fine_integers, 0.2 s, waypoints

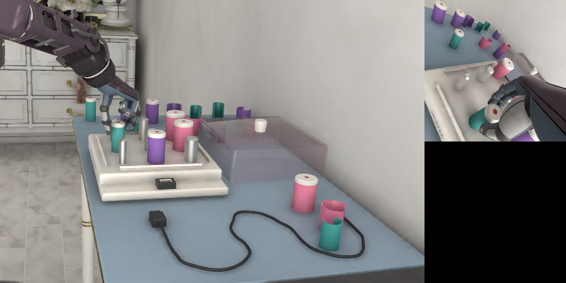R 415 -143 95, 0 1 -100, 77 64 0, 26, tips 13 18 105, 20 57 106, 6 57 105, -8 36 47, -18 35 43. Base. Camera 580 -1242 418, 3 95 -30, 100 -1 7
41539,-14282,9451,-13324,-28394,-68,2629,1350,1811,10467,2041,5742,10571,562,5659,10513,-830,3554,4702,-1843,3493,4275,0,0,0

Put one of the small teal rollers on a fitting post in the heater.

41451,-13053,11524,-13072,-28501,-82,4960,1250,911,10467,2041,7042,10571,562,6959,10513,-830,3454,5002,-1843,3393,4575,0,0,0
